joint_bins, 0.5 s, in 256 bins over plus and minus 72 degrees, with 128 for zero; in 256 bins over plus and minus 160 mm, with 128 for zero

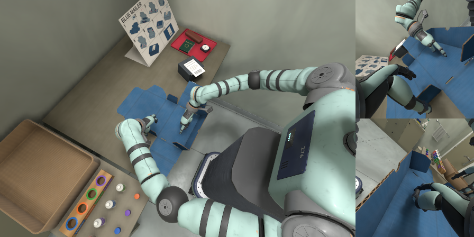R joints 36 32 -45 92 80 -71 -11, 440 -67 761, -2 -3 -100, 26 96 -3, 0, tips 28 66 80, 24 92 102, 4 34 54. L joints 67 26 -54 51 119 -78 -45, 571 60 840, 0 0 -100, 1 100 0, 71, tips 13 2 104, 18 -79 105, 3 -85 105. Torso joints 260. Base. Camera 354 274 1574, 16 -40 -91, -89 -46 5

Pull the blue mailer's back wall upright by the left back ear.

128 128 128 128 128 128 128 0 128 128 128 128 128 128 128 128 128 127 126 128 124 127 129 124 162 128 123 128 128 136 128 128 134 128 128 128 128 128
